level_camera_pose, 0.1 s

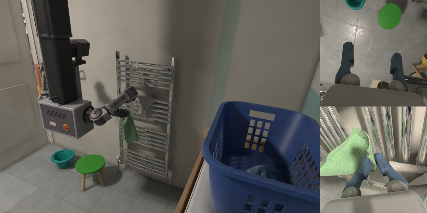R -245 717 1523, 36 44 82, 18 -90 40, 3. L -805 493 1651, 0 100 0, 93 0 -37, 72. Base. Camera 1517, 2 39 92, 100 -4 0
R439679631536544582518410540003 L299623663500600500593500463072 B500500500

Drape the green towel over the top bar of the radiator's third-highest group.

R440692633538535586514406532006
